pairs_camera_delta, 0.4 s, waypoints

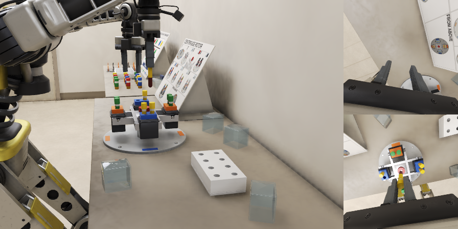R -64 -151 1001, 0 96 27, 19 27 -94, 15. L -151 -170 1292, 0 96 28, 91 11 -39, 46. Base. Camera 367, 0 -96 -28

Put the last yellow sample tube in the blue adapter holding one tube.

R: position x=-40 y=-10 z=+70 rotation rx=+0.3 ry=-0.4 rz=+0.1 grip=-14 | L: position x=+0 y=+0 z=+0 rotation rx=-0.1 ry=+0.0 rz=+0.1 | base forward=+0 left=+0 turn_left=+0.0
